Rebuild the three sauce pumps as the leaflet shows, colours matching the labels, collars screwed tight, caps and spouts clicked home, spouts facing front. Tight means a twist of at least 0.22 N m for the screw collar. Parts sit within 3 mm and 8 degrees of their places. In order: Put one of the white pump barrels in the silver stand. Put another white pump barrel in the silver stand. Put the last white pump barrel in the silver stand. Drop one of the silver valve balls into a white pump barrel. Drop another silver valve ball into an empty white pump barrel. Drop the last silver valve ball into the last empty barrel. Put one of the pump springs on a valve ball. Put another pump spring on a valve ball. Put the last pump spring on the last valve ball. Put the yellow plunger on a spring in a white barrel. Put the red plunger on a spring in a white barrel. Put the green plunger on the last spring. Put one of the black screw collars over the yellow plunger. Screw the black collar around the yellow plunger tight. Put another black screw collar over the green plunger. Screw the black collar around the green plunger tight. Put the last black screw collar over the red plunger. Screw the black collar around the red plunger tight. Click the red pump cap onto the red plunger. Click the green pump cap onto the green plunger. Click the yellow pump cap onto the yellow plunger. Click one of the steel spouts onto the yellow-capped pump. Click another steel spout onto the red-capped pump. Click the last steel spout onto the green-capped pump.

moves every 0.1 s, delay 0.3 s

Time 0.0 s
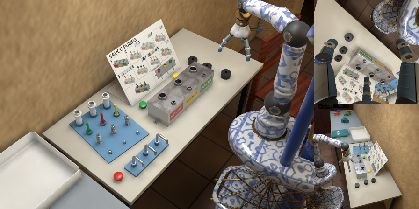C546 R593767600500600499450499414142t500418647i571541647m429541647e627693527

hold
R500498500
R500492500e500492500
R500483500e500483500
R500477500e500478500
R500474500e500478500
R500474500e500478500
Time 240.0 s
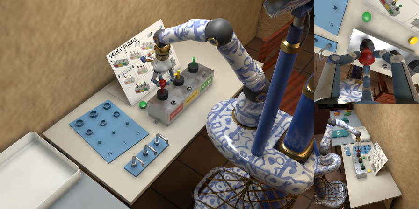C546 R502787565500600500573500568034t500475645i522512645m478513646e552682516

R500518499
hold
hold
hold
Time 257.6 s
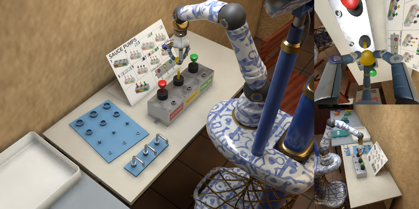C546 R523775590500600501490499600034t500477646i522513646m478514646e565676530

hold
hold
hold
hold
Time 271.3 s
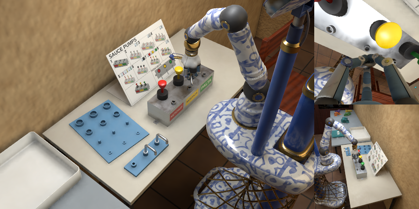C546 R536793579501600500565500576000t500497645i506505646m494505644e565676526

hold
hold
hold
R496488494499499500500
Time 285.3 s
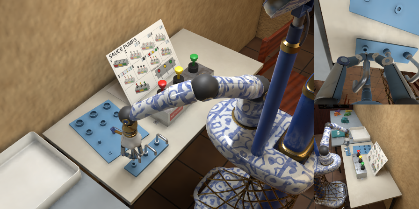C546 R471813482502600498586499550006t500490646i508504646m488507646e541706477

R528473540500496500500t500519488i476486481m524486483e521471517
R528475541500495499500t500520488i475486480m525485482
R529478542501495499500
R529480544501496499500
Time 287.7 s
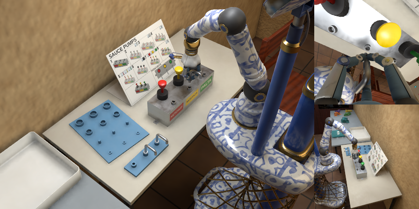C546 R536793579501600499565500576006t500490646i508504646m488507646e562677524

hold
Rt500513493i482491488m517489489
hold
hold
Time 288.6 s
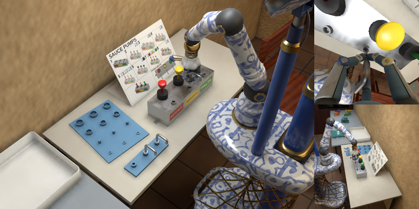C546 R536797579501600505565496576006t500490646i508504646m488507646e560677523

R500513500t500514492i481490487m518489488
R499513500t500512494i484491489m516490490
R499514500m517489489
R499513499t500516491i480488486m520489488
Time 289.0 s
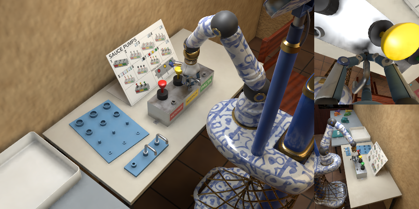C546 R536803579501600509565493576006t500490646i507505646m488507646e557679523

R498516499t500518489i478486483m523487486
R498517499t500520488i475485481m525486484
hold
hold
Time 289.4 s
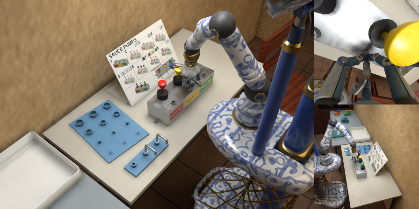C546 R536805579501600510565492576006t500491646i507505645m487507644e555680525

R498509500
R498502500
R499499499
R499497499
R499496500
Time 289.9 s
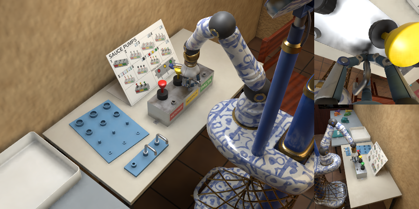C546 R536804579501600509565492576006t500491645i507505646m487508645e556680524

hold
hold
R499498500500499500500t500510494i487492491m514492492
R499500500t500501500i499500500m501500500
Rt500499500i501500500m499500500
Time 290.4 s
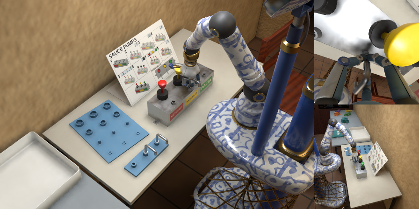C546 R536804579501600509565493576005t500492646i507505646m487508645e556680524

Rt500499500i501501500m499501500
R499499500t500498499i502500499m499501499
R500498500t500497499i502501499m499501499
R500495500t500490500i510505500m492504500
R501491500t500485501i514508500m485507500
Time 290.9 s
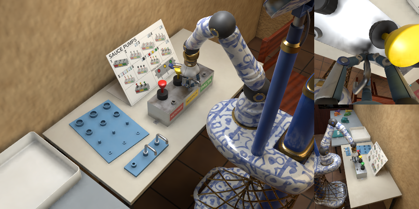C546 R536804579501600509564493576010t500490646i508506647m485510646e556680524

R504481502496500500500t500482501i517509500m483508501
R506471504491501501500t500487501m490505501
R505460503m497502500
R499455496t500497500m502499500
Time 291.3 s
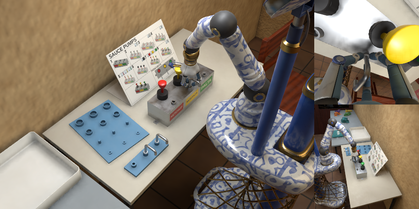C546 R536801579501600508564493577032t500478646i518511646m476514646e559678523

R489463479
R479476465
R473491456
R471500452
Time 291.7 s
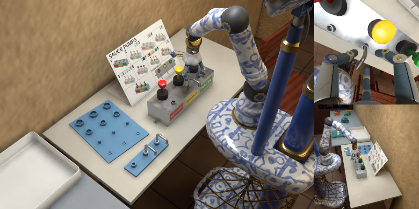C546 R536785578499600501565500576050t500468647i528516646m470517646e572672521

R471507451499500500500e495502483
R471510452
R471513451
R472515452
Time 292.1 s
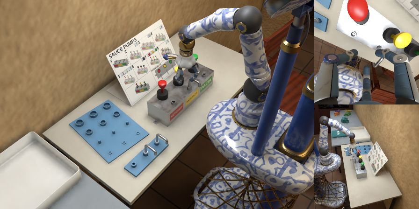C546 R526781560500600501565499576050t500467647i528516646m471517646e575671515

R472518453
R473519455499501501500
R473521455
R473523456
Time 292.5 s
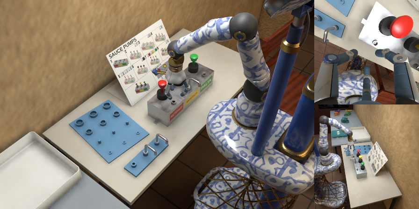C546 R514787540500600501565499576050t500467646i528516646m471517646e568674506

R474527458
R477529461
R484527472
R490522484
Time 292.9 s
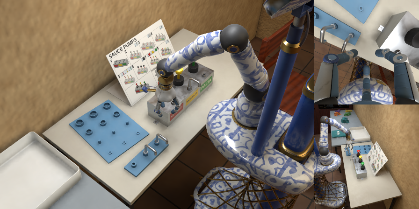C546 R503796521500600501565499576050t500467646i528516646m471517646e559681496

R496513495
hold
hold
R500499500
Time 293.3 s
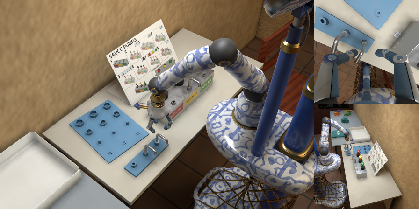C546 R497807511500600501565499576050t500467647i528516646m471517646e552687491

hold
hold
hold
R500505500t500505500i497498500m504498500
R500511500499500499500
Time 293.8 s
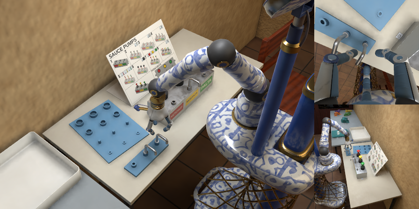C546 R497807511500600500565500576050t500467646i528516646m471517646e552687491

R500518500t500505500m504498500
R499522500t500505500i497498500m504498500
R499524499t500505500i497498500m504498500
R499524499t500505500i497498500m504498500e486514496
R499522498t500505500i497498500m504498500
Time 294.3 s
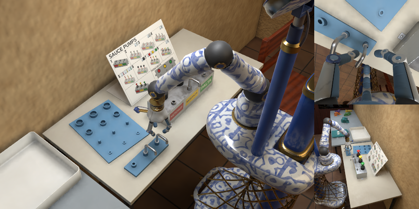C546 R497813511501600500565500576041t500472646i525515646m475515646e547690491

R498518497500500501500t500505500i497498500m504498500
R498514498t500505500i497498500m504498500
R499510499t500505500i497498500m504497500
Rt500505500i497498500m504497500
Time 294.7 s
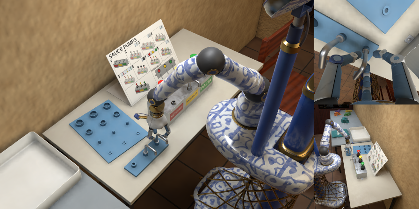C546 R496822510501600500565500576031t500479646i522512646m479512646e542696490

Rt500505500i497498500m504497500
Rt500505500i497498500m504498500
R500500500t500505500i496498500m504498500
Rt500505500m504498500
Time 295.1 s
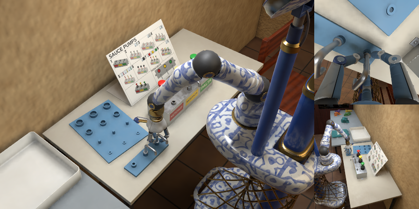C546 R496826509500600500565500576020t500485647i518510646m484509646e541697490

Rt500500499i496498500m504498500
Rt500499500i496498500m504497500
Rm500499500
Ri500501500m501499499
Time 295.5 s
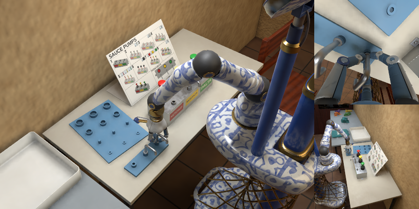C546 R496826509500600500565500576011t500490647i515508646m488507647e541697490

Rt500504498i496498498m505498497
Rt500506497i494497497m508496496
R499500500501500498500
R499499500502500496500
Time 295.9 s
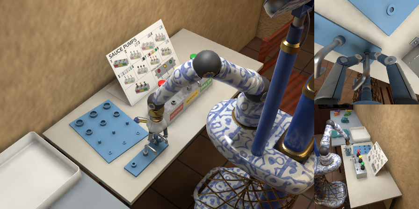C546 R496826509500600500565500576010t500488647i513507647m489506647e541697490

R499498500i494497497
R500495500
R500492500500500499500
R500489500
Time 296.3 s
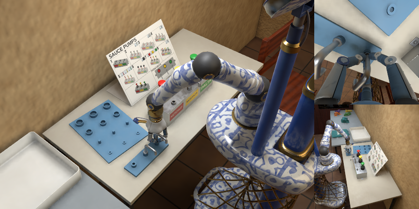C546 R496826509503600501565497576008t500490646i512507646m490506646e540699488

R500488500
R500488501
hold
R500497500
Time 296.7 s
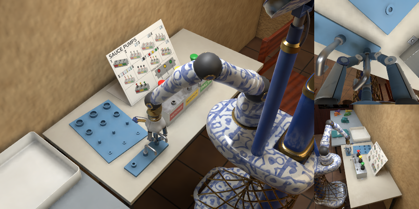C546 R496822509504600502565496576008t500490646i512507646m490506646e542697488

hold
hold
R501488503t500506497i492496495m509495495
R503475507500500501500t500510495i486492492m515492491
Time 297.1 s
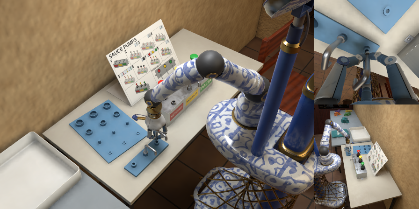C546 R496820509504600502565496576008t500490646i512507646m490506646e543696488

R508465515t500514493i482490489m519489488
R512462524
R515464532499500501500t500514492i481490488m520489487
R517467537t500516490i479489486m522488484
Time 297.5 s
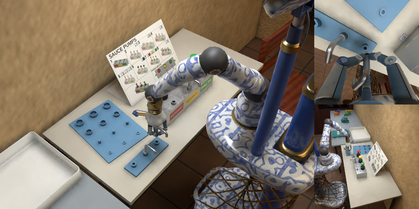C546 R497811512503600501565497576006t500490646i511506645m490505646e548690490

R519471540t500518489i477487484m524487482
R519475541500500500500t500518489i476486483m525486481
R520479543
R520483544500499500500
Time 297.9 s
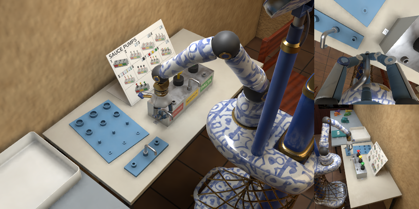C546 R504797527502600500565499576006t500491646i511507645m491505646e558681499

R521489544
R519497541500500501500
R514505530t500513493i482490489m519490487
R508511517t500512493i482491489m519491488
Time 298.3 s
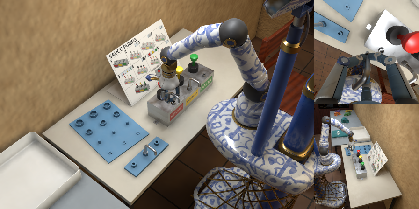C546 R512790545501600499565500576005t500491646i511506645m491504646e564676509

R503509507
hold
R500500500
hold
